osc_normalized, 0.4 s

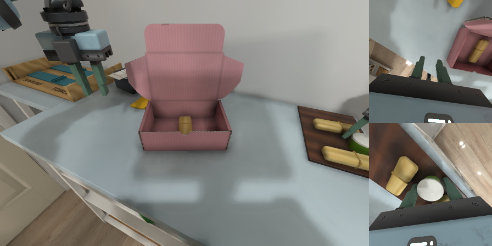R 514 -484 26, 13 8 -99, -83 -53 -15, 63. L 563 212 161, 0 0 -100, 1 -100 0, 30. Base. Head 0 40. Camera 231 0 332, 77 0 -64, 0 -100 0

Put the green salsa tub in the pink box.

[0.000, 0.000, 0.000, 0.000, 0.004, -0.002, -0.04, 0.000, 0.000, 0.000, 0.000, 0.000, 0.000, 0.46, 0.000, 0.000, 0.000, 0.000, 0.000]
